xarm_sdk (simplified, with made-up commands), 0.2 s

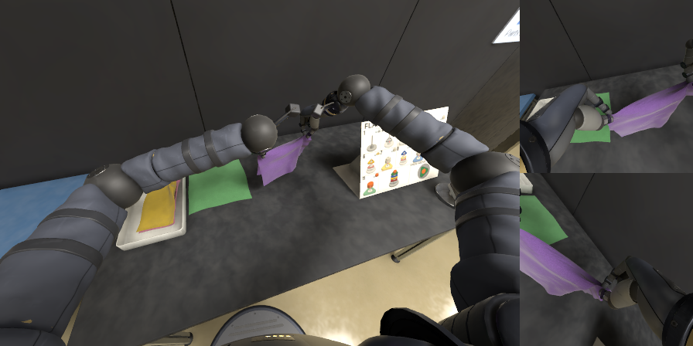R 649 -260 221, 9 -5 -99, 89 45 5, 0, tips 16 39 123, 17 54 124, 7 45 63, -10 43 56, -22 41 51. L 564 -79 219, 21 -31 -93, -90 -44 -6, 0, tips 14 -41 125, 17 -56 127, 6 -45 63, -10 -43 56, -22 -42 51. Base. Head -8 46. Camera 130 -13 581, 69 -10 -72, -14 -99 0
right.set_servo_cartesian([649.5, -259.9, 220.6, 177.0, 5.0, 116.8])
right.set_gripper_position(0)
right.move_thumb(15.5, 38.8, 123.1)
right.move_index(16.7, 53.5, 124.1)
right.move_middle(6.8, 44.8, 62.7)
right.move_ring(-10.5, 42.6, 56.2)
right.move_little(-22.0, 41.5, 51.3)
left.set_servo_cartesian([563.6, -79.2, 218.8, -176.2, -21.8, -65.4])
left.set_gripper_position(0)
left.move_thumb(14.2, -41.4, 125.1)
left.move_index(16.7, -55.5, 126.7)
left.move_middle(6.1, -44.9, 62.6)
left.move_ring(-10.1, -43.3, 55.7)
left.move_little(-21.8, -41.7, 50.8)
base.move(0.0, 0.0, 0.0)
head.move(-8.1, 45.9)

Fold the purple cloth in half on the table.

right.set_servo_cartesian([649.8, -259.2, 221.4, 177.1, 5.0, 116.8])
right.move_thumb(17.4, 54.2, 117.0)
right.move_index(19.1, 38.4, 117.2)
right.move_middle(6.8, 44.8, 63.1)
right.move_ring(-10.7, 42.8, 55.8)
right.move_little(-21.6, 41.5, 51.3)
left.set_servo_cartesian([563.8, -78.4, 218.7, -176.2, -21.8, -65.4])
left.move_thumb(17.3, -67.6, 113.7)
left.move_index(21.3, -28.0, 113.7)
left.move_middle(6.1, -44.7, 63.2)
left.move_ring(-10.4, -42.9, 55.7)
left.move_little(-21.2, -41.3, 51.1)
base.move(0.0, 0.0, 2.4)
head.move(-8.0, 45.9)
